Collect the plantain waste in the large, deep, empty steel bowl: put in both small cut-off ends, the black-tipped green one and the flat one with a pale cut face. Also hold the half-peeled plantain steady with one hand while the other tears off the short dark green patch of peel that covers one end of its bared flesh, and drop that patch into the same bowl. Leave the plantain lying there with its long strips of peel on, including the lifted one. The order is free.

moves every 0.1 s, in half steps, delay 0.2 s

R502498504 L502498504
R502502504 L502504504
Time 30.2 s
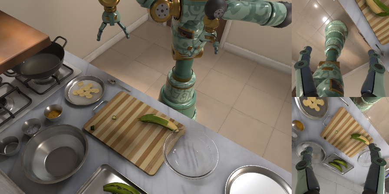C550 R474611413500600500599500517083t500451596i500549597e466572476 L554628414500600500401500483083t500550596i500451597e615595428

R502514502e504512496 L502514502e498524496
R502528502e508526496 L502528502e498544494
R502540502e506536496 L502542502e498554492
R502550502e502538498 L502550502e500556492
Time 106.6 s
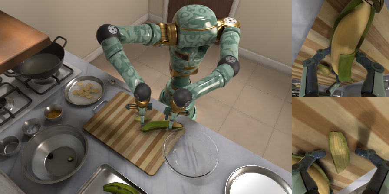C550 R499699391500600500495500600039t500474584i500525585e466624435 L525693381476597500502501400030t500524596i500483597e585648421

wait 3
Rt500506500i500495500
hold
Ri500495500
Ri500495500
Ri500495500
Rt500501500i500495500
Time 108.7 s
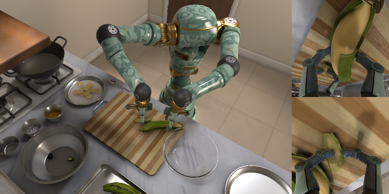C550 R499699391500600500495500600008t500488584i500507584e466624435 L524693381476597500502501400030t500524596i500483597e585648421

Rt500504500i500499500
Rt500501499i500497498
Rt500502497i500493494
Rt500501498i500492494
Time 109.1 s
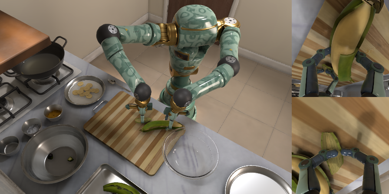C550 R499699391500600500495500600003t500492585i500506586e466624435 L525693381476597500502501400030t500524596i500483597e585648421

Rt500502499
Rt500503500i500494497
Rt500502500
Rt500502500i500494496
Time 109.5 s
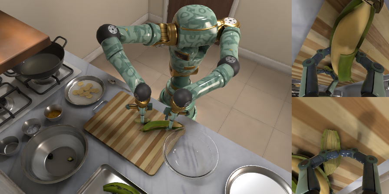C550 R499699391500600500495500600000t500493582i500504584e466624435 L524693381476597500502501400030t500524596i500483597e585648421

hold
hold
hold
hold
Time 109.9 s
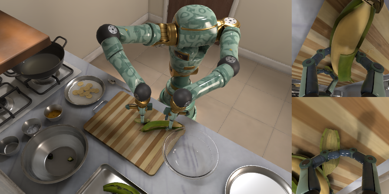C550 R499699391500600500495500600000t500494582i500503585e466624435 L525693381476597500502501400030t500524596i500483597e585648421

hold
hold
hold
hold
hold
hold
hold
Lt500472488
hold
hold
Lt500472489i500539468
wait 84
R494480498496500502500
R488458494494498506500
R480436492490498508500t500502500i500495497
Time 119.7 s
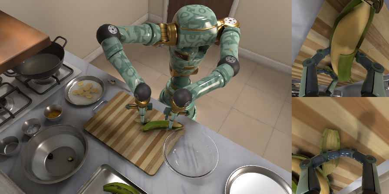C550 R499697391499600499495501600000t500494582i500502584e466623436 L525693381476597500502501400030t500524596i500483597e585648421

R470422488488498510500e486488530
R468434486490498508500i500495497
R482468492494498504500t500503499
L502498502
